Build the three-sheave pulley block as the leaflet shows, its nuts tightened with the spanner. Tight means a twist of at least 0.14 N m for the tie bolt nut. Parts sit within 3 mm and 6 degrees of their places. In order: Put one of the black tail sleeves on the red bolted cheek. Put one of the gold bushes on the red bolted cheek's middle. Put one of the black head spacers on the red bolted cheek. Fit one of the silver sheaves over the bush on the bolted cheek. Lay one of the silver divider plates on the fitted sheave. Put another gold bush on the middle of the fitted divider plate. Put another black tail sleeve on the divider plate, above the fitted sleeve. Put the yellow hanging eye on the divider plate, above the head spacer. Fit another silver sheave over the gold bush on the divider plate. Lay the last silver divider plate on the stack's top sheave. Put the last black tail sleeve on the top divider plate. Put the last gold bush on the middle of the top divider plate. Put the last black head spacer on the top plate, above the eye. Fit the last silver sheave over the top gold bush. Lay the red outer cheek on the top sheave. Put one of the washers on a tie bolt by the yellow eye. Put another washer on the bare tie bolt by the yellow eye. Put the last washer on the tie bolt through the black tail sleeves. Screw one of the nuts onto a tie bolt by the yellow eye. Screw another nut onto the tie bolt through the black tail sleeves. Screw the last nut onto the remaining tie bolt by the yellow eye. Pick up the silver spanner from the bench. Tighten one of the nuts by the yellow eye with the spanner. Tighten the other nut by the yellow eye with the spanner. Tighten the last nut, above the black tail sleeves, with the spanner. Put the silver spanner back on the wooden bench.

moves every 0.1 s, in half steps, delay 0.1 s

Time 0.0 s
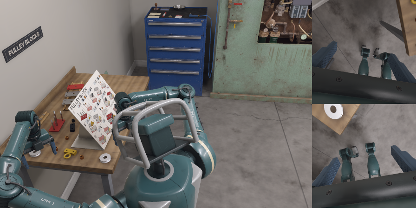C534 R457723504500600500574500567110e527680530 L370713462500600500574500568110e380672389

hold
R500496500 L500496500
R500488500e500488500 L500488500e500488500
R500476500e500474500 L500476500e500474500
R500466500e500464500 L500464500e500464500
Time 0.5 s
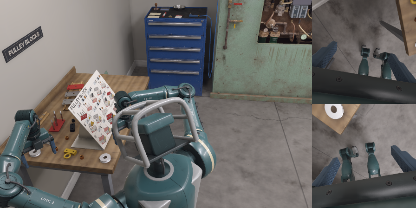C534 R457721505500600500574500567110e527679530 L370711462500600500574500568110e380671389

R500456500e500460500 L500456500e500460500
R500448500e498454499 L500448500e502456501
R500450500e498454499 L500450500e502456501
R500456500e500458500 L500456500e500456500
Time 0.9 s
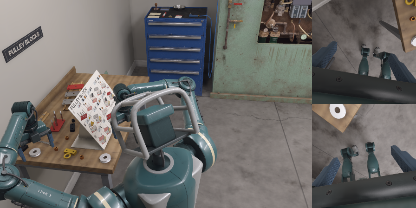C534 R457711504500600500574500567110e527670530 L370701462500600500574500568110e380662389

R500458500e500458500 L500460500e500456500
R500458500e500458500 L500460500e500458500
R500458500e500458500 L500458500e500458500
R500458500e500458500 L500456500e500458500
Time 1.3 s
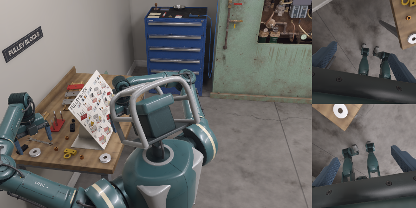C534 R457702504500600500574500567110e527661529 L370692462500600500574500568110e380653389

R500460500e500458500 L500460500e500458500
R500462500e500460500 L500462500e500460500
R500460500e500460500 L500460500e500460500
R500460500e500460500 L500460500e500460500
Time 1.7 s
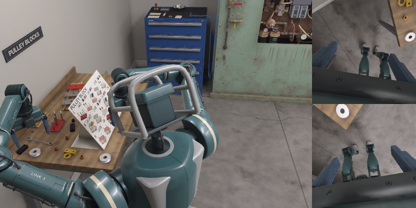C534 R457693504500600500574500567110e527652529 L370683462500600500574500568110e380644389

R500460500e500460500 L500460500e500460500
R500462500e500460500 L500462500e500460500
R500460500e500460500 L500460500e500460500
R500460500e500460500 L500460500e498460499
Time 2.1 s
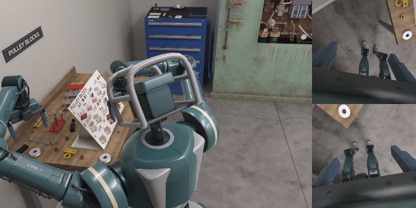C534 R457685504500600500574500567110e527644529 L370675462500600500574500568110e380635389

R500468500e501462503 L500468500e497462498
R500480500e501472503 L500480500e497472498
Re500488500 Le498488499
hold
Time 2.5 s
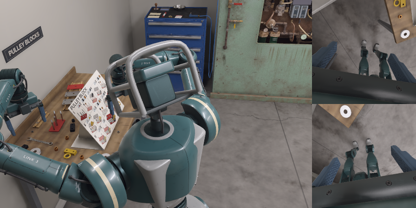C534 R457679504500600500574500567110e527636530 L370669462500600500574500568110e380627389

hold
hold
hold
E501502
E512515
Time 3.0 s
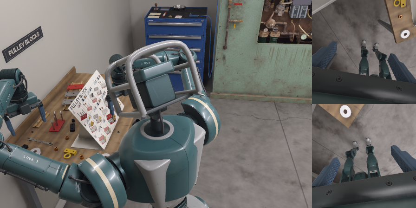C534 R457679504500600500574500567110e527636530 L370669462500600500574500568110e380627389

E527533
E536544
E530537
hold
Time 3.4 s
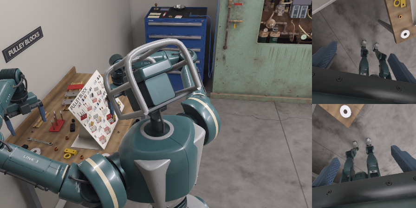C534 R457679504500600500574500567110e527636530 L370669462500600500574500568110e380627389

hold
hold
hold
hold
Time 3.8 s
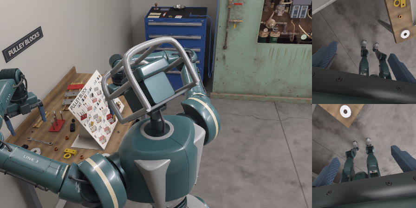C534 R457679504500600500574500567110e527636530 L370669462500600500574500568110e380627389

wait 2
B501498500
B503494499
B505490498
B507485498
B509480498
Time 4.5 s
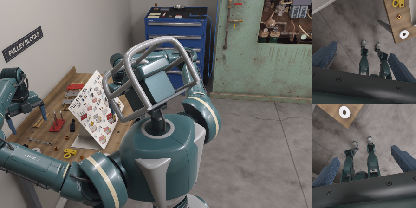C534 R458679506500600500574500567110e528636532 L370669463500600500574500568110e381627392

B512476497
B513473496
B515470496
B516467495
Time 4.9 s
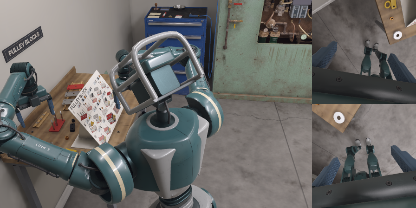C534 R463679517500600500575500566110e533636542 L375669475500600500574500567110e385627403

B517465495
B517463495
B518462495
B518462495
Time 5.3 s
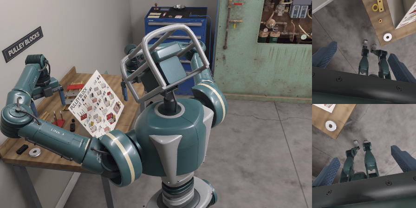C534 R471679533500600500576500565110e541636556 L382669492500600500575500566110e391627419

B518462495
B518463495
B517465495
B516467495
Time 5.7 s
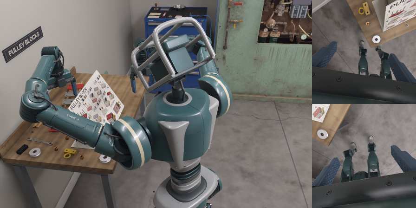C534 R479679548500600500577500564110e551636573 L390669509500600500576500565110e398627438

B515470495
B513472496
B511476497
B510480498
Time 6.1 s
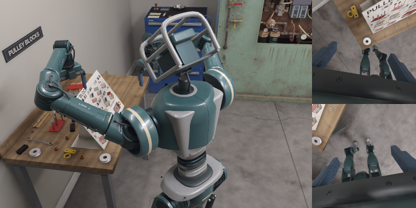C534 R488679564500600500578500563110e558636585 L398669526500600500577500564110e404627453

B508485498
L498500499 B505489498
B503494499
B503497499
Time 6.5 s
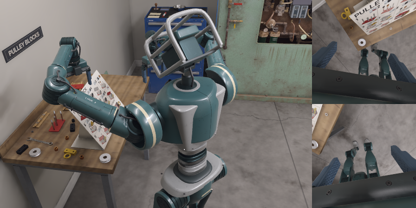C534 R491679571500600500578500562110e563636592 L401669534500600500578500563110e407627461

B508497499
B518494498
B529490496
B540486495
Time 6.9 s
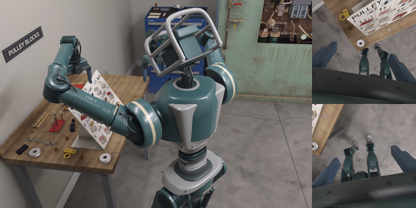C534 R491679574500600500578500562110e562636596 L401669536500600501578500563110e406627465

B548483494
B555481493
B559480492
B562479491
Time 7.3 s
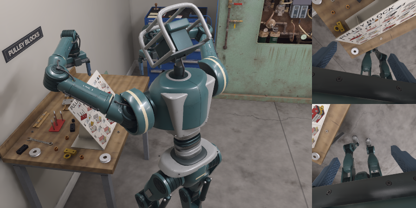C534 R487679592500600500579500561110e557636615 L396669557500600500579500562110e399627487

B563478491
B562478492
B559479493
B554482493
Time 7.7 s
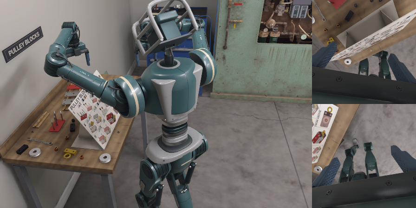C534 R480679624500600500581500559110e551636641 L388669591500600500580500559110e390627517

B547484493
B539487495
B529490496
B519494497
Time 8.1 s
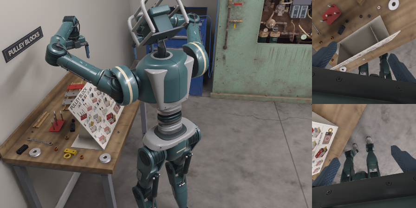C534 R475679646500600500582500557110e547636661 L383669614500600500582500558110e384627541

B509497499
hold
hold
hold
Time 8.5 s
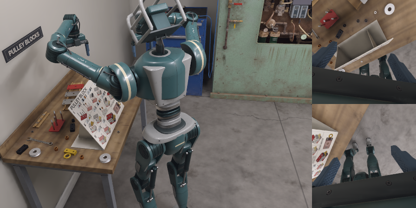C534 R474679651500600500582500557110e546636667 L381669620500600500582500558110e382627546

hold
hold
hold
hold
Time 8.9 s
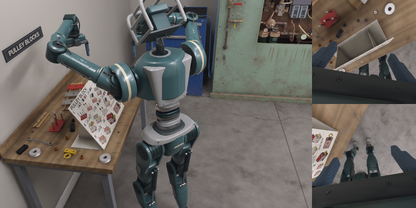C534 R474679650500600500582500557110e546636666 L381669620500600500582500558110e382627546

E507500
E529500
E562500
E593500
E612500
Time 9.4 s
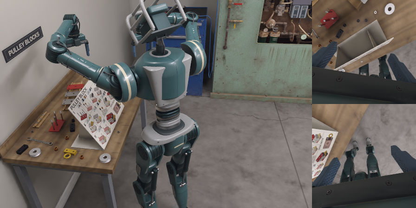C534 R474679650500600500582500557110e546636666 L381669620500600500582500558110e382627546

E612500
E593500
E559500
hold
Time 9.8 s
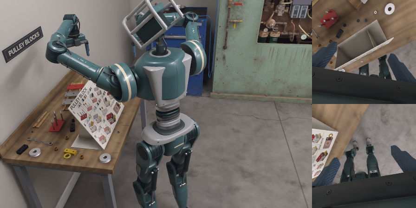C534 R474679650500600500582500557110e546636666 L381669620500600500582500558110e382627546

hold
hold
hold
hold
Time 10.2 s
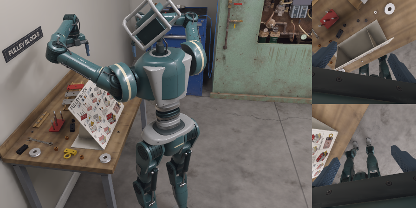C534 R474679650500600500582500557110e546636666 L381669620500600500582500558110e382627546

hold
L486500483500494500460
L470500463500486500460
L452500442500480500460
L442502428500476500460
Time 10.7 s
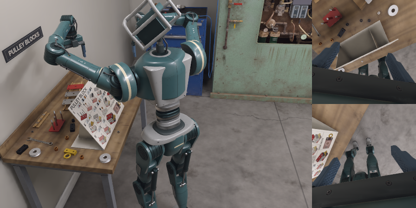C534 R474679651500600500582500557110e546636666 L377669615500600500578500563095e381628543

L435512422500472500460
L439528425500472500460e487524431
L452556442500478500460e488530441
L466580460500486500468e489536457
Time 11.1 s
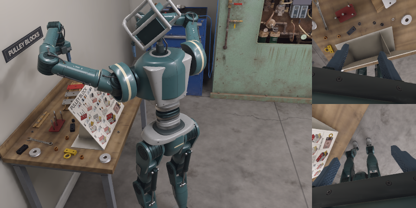C534 R474679650500600500582500557110e546636666 L364673598500600501564499577059e377633528

L483598480498494501500
L494604494
L500604500
L500606500
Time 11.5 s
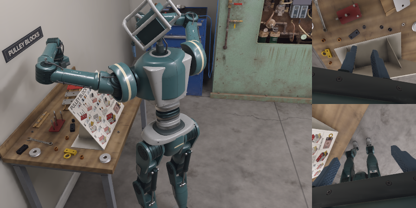C534 R474679650500600500582500557110e546636666 L361694595499600500561500579031e375641522

L500606500e494528500
L500606500e494524508
L500604500
L500604500
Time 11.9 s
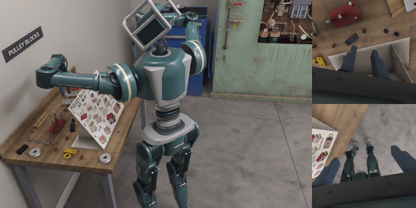C534 R474679650500600500582500557110e546636666 L361717595499600500561501579031e373647522

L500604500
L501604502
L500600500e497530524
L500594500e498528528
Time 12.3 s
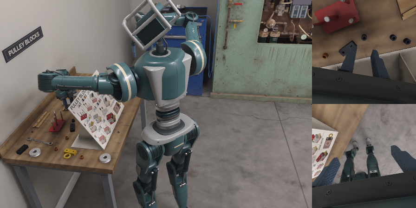C534 R474679650500600500582500557110e546636666 L361740595499600500561501579031e372655526

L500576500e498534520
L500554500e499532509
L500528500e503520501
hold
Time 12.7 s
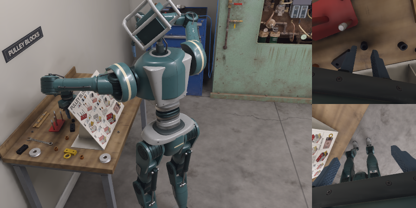C534 R474679650500600500582500557110e546636666 L361755595499600500561501579031e372662531

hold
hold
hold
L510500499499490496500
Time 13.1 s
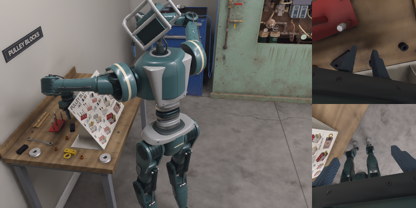C534 R474679650500600500582500557110e546636666 L361755595499600500561501579031e372663531

L521500500496478493500
L534500500494466487500
L542498499493456485500
L546500498493454483500
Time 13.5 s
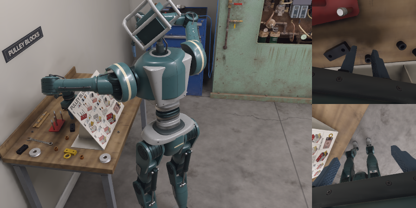C534 R474679650500600500582500557110e546636666 L366755595506600497545500589031e372663532

L544500501493456483500
L536500501495464485500
L523498501498474488500
L511500501500486494500
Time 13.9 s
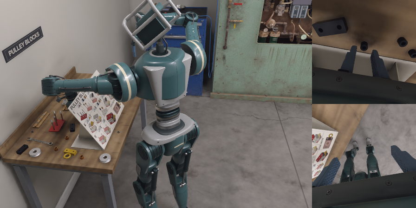C534 R474679651500600500582500557110e546636666 L375755595518598497517500599031e372664532

L504500501
hold
hold
L497512499
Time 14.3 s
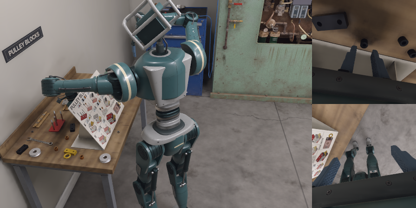C534 R474679650500600500582500557110e546636666 L376754595520598498513500599031e372664531

L497526499
L500534500
L500530500
L499524498
